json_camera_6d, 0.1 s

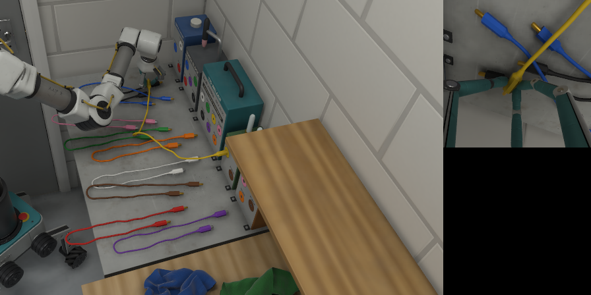R -305 -260 1943, -19 36 91, -97 6 -23, 7, tips 0 -22 197, 3 1 200, -3 1 200. Base. Camera 1372, 13 -65 -75
{"arm": {"position": [-0.305, -0.260, 1.943], "rotation": [0.138, 0.931, -0.337, -0.971, 0.061, -0.229], "gripper": 0.007, "thumb": [0.000, -0.022, 0.197], "index": [0.003, 0.001, 0.200], "middle": [-0.003, 0.001, 0.200]}, "base": [0.000, 0.000, 0.000]}

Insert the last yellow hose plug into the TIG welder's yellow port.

{"arm": {"position": [-0.304, -0.264, 1.939], "rotation": [0.137, 0.931, -0.338, -0.971, 0.059, -0.230], "gripper": 0.051, "thumb": [0.000, 0.006, 0.187], "index": [-0.039, -0.022, 0.173], "middle": [0.039, -0.023, 0.172]}, "base": [0.000, 0.000, 0.000]}
